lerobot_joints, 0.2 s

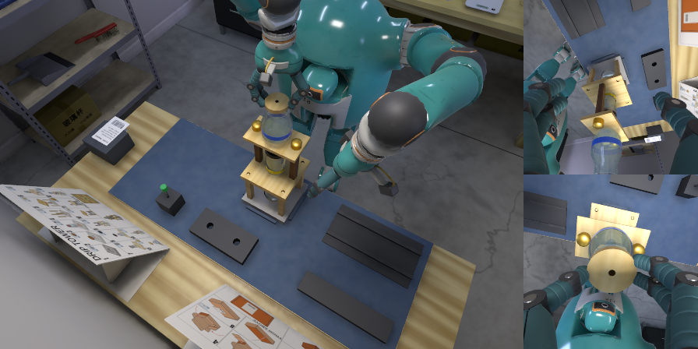R joints 150 43 -105 72 140 -97 139, 439 -38 441, 0 0 -100, 8 -100 0, 45, tips 0 -31 145, 12 31 146, -12 31 146. L joints 125 42 -87 41 -54 109 -2, 554 130 393, -14 -21 -97, 83 -56 0, 100, tips 0 59 146, 12 -58 147, -12 -58 147. Torso joints 468. Base. Camera 913 130 943, -48 -22 -85, -37 93 -3
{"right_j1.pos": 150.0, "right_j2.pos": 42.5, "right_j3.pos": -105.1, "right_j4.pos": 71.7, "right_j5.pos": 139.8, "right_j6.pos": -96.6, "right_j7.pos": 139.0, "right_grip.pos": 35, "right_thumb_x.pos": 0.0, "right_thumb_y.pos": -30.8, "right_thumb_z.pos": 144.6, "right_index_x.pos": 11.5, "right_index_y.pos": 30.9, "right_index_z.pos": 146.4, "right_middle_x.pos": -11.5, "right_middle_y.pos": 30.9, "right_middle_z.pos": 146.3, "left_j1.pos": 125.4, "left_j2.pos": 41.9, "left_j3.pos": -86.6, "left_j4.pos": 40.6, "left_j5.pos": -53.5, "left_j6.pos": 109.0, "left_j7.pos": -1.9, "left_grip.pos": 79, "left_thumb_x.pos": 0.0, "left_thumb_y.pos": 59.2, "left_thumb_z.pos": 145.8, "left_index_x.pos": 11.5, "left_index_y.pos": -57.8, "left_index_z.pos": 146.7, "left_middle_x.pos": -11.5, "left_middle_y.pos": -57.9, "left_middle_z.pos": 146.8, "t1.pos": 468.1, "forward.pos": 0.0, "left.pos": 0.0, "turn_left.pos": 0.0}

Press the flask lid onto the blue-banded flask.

{"right_j1.pos": 150.0, "right_j2.pos": 42.5, "right_j3.pos": -105.1, "right_j4.pos": 71.9, "right_j5.pos": 139.7, "right_j6.pos": -96.6, "right_j7.pos": 139.1, "right_grip.pos": 24, "right_thumb_x.pos": 0.0, "right_thumb_y.pos": 0.5, "right_thumb_z.pos": 132.4, "right_index_x.pos": 11.5, "right_index_y.pos": 5.4, "right_index_z.pos": 139.2, "right_middle_x.pos": -11.5, "right_middle_y.pos": 5.9, "right_middle_z.pos": 139.3, "left_j1.pos": 125.4, "left_j2.pos": 41.9, "left_j3.pos": -86.7, "left_j4.pos": 40.6, "left_j5.pos": -53.5, "left_j6.pos": 109.0, "left_j7.pos": -1.8, "left_grip.pos": 79, "left_thumb_x.pos": 0.0, "left_thumb_y.pos": 58.7, "left_thumb_z.pos": 145.6, "left_index_x.pos": 11.5, "left_index_y.pos": -57.4, "left_index_z.pos": 147.2, "left_middle_x.pos": -11.5, "left_middle_y.pos": -58.5, "left_middle_z.pos": 146.7, "t1.pos": 468.1, "forward.pos": -0.1, "left.pos": 0.2, "turn_left.pos": 0.0}
